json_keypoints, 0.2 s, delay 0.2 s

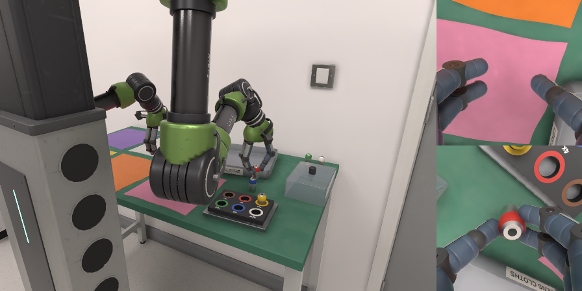R 379 -195 107, 1 0 -100, -80 60 -1, 14, tips 0 -16 145, 12 16 147, -12 15 146. L 320 160 111, 0 0 -100, 98 17 0, 39, tips 0 29 145, 12 -27 146, -12 -28 146. Base. Camera -339 -539 469, 78 53 -35, 56 -83 0
{"right": {"points": [377.9, -194.8, 226.9, 392.4, -205.3, 107.0, 365.0, -184.8, 106.8], "thumb": [0.0, -15.7, 145.1], "index": [11.5, 16.5, 146.9], "middle": [-11.5, 14.7, 146.2]}, "left": {"points": [320.5, 160.1, 231.0, 349.3, 164.6, 110.9, 291.0, 154.4, 111.1], "thumb": [0.0, 28.6, 145.1], "index": [11.5, -27.5, 146.4], "middle": [-11.5, -27.7, 146.5]}, "base": [0.0, 0.0, 0.000]}

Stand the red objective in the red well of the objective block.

{"right": {"points": [324.8, -195.0, 207.3, 333.4, -201.2, 87.4, 317.1, -189.1, 87.3], "thumb": [0.0, -4.4, 140.9], "index": [11.5, 5.1, 142.9], "middle": [-11.5, 6.4, 143.2]}, "left": {"points": [320.2, 159.9, 231.1, 349.3, 164.6, 111.0, 290.5, 154.2, 111.2], "thumb": [0.0, 29.1, 145.1], "index": [11.5, -27.6, 146.3], "middle": [-11.5, -28.1, 146.4]}}
